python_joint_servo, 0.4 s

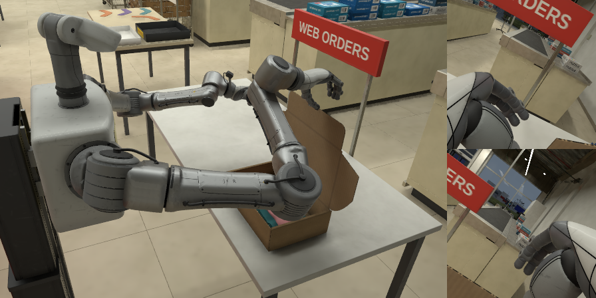R joints 74 32 -51 105 16 -89 69, 756 -28 1231, 53 1 -85, 85 1 53, 42, tips 14 22 134, 25 79 135, 6 80 135, -11 81 131. L joints 30 55 -24 107 43 -39 95, 751 285 1063, 39 -79 -47, -90 -44 0, 41, tips 14 -22 134, 25 -79 136, 7 -80 135, -11 -80 131. Torso joints 739. Base. Camera 41 -874 1696, 35 78 -52, 92 -40 3
right.servo_j([1.291, 0.562, -0.890, 1.827, 0.286, -1.560, 1.201])
right.gripper.move(0.042)
right.move_thumb(0.014, 0.022, 0.134)
right.move_index(0.025, 0.079, 0.135)
right.move_middle(0.006, 0.080, 0.135)
right.move_ring(-0.011, 0.081, 0.131)
left.servo_j([0.521, 0.958, -0.427, 1.862, 0.744, -0.685, 1.655])
left.gripper.move(0.041)
left.move_thumb(0.014, -0.022, 0.134)
left.move_index(0.025, -0.079, 0.136)
left.move_middle(0.007, -0.080, 0.135)
left.move_ring(-0.011, -0.080, 0.131)
torso.move(0.739)
base.move(0.000, 0.000, 0.000)

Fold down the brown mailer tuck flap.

right.servo_j([1.284, 0.569, -0.911, 1.830, 0.279, -1.547, 1.220])
right.gripper.move(0.034)
right.move_thumb(0.015, 0.026, 0.135)
right.move_index(0.025, 0.075, 0.136)
right.move_middle(0.006, 0.076, 0.136)
right.move_ring(-0.011, 0.076, 0.131)
left.servo_j([0.522, 0.959, -0.426, 1.865, 0.743, -0.688, 1.657])
left.move_thumb(0.014, -0.023, 0.134)
left.move_index(0.025, -0.080, 0.135)
torso.move(0.738)
